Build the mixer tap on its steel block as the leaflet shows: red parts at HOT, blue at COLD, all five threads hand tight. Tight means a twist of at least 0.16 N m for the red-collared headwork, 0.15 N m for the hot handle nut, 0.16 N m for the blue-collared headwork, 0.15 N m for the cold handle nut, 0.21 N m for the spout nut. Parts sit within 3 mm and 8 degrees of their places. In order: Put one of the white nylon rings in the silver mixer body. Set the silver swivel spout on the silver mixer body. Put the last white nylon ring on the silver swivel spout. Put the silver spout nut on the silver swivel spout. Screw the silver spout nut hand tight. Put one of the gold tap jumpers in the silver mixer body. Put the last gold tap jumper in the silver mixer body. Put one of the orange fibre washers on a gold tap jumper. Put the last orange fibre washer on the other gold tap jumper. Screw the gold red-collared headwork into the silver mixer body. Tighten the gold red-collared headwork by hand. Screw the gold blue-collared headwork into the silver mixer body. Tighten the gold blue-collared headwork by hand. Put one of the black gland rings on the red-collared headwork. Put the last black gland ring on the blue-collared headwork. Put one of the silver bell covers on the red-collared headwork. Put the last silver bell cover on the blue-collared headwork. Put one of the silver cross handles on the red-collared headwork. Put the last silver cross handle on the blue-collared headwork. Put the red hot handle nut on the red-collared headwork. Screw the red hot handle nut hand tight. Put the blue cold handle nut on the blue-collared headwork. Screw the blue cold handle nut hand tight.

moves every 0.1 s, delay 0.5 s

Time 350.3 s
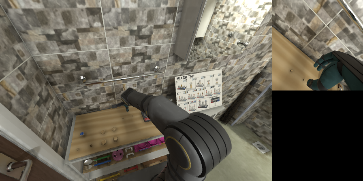C539 R483626362500600500480500598033t513516604i520562605m505562605e527549276

R440519479500475500500
R440519480500475500500
R440519480500475501500
R441519480499475501500
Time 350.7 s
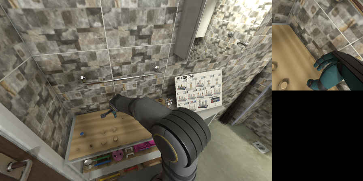C539 R463632356500600500453500588033t513516604i520562605m505562605e520550280

R443519481499476501500
R448518483500478501500
R454517485500482501500
R465515489500487501500
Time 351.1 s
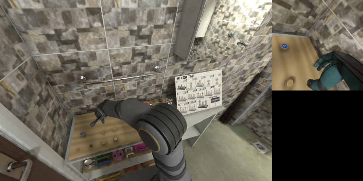C539 R443639349501600500430500571033t513516604i520562605m505562605e512554287

R476514492
R487510496
hold
hold
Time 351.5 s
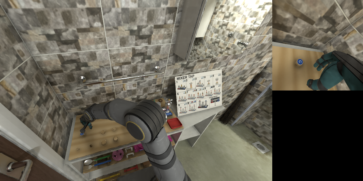C539 R422646342500600500412500548033t513516604i520562605m505562605e505561296

hold
R501499500
hold
R501502500
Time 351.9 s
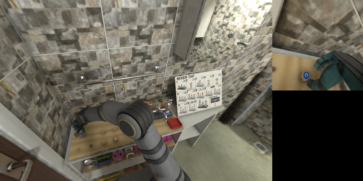C539 R416650340500600500410500543033t513516604i520562605m505562605e501564298

R501508500
R502514499500499500500
R502519499
R502520500
R501518500
R501512500
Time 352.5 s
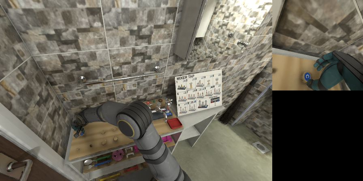C539 R416651340500600500410500543033t513516604i520562605m505562605e500565299

hold
hold
hold
hold
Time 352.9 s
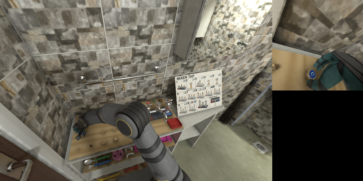C539 R416657340500600500409500542033t513516604i520562605m505562605e499567300

Rt500504500i500496500m500495500
hold
Ri500496500m500495500
Rt500503500i500496500m500495500
Ri500496500m500495500
Rt500503500i500496500m500495500
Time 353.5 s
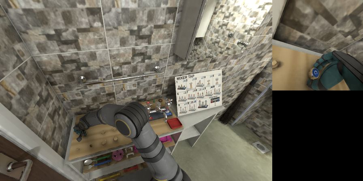C539 R416659340500600500409500542033t513516604i520562605m505562605e498567301

Rt500498500i500496500m500501500
Ri500496500
Rt500501500i500501500m500498499
Rt501506500i500499500m500495499
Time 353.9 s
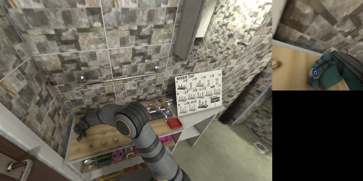C539 R416659340500600500409500542023t513521604i520557605m505556605e498567301

Rt501507499i499499499
Rt500505499m500497499
R500497501t500506499i500498499m500496499
R501491501t500507499
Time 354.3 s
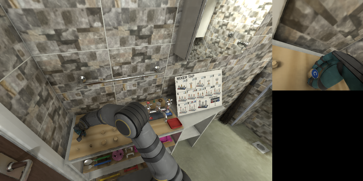C539 R416659340500600500409500542023t512519604i520553605m505556605e498567301

R504482502t500508499i500497500m500495499
R511474503
R521470507500499500500t500508498m499494498
R534468511
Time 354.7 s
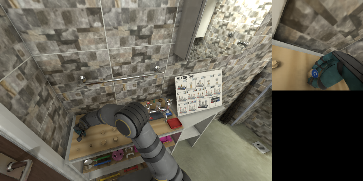C539 R416659340500600500409500542020t513521604i520553605m505553605e498567301

R546469515500498500500t500509498i499497499
R555471518500498500500t500510498i499496499
R560474520500498500500t500511497i499495498m500493497
R563477521499498500500
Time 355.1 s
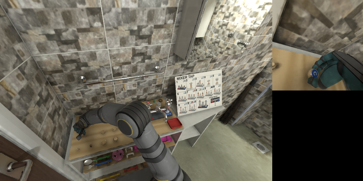C539 R418653340500600500409500542019t513521605i520553605m506553606e503564299

R565479521499497500500
R566481521i500496499e534489484
R566481521500497500500e528490481
R565482521
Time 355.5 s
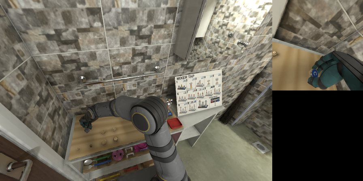C539 R435642346499600500408499540019t513522604i520553605m505553606e517557298

R565482521500498500500
R566482521499498499500
R566482522499497499500
R566481522
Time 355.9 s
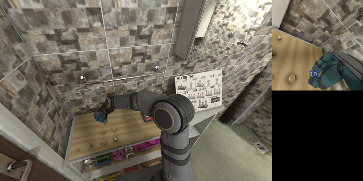C539 R456636352499600500407499538018t513522604i520553605m505553606e529553294

R566482522500497500500
R566482522
R565482521500498500500
R565482521500498500500
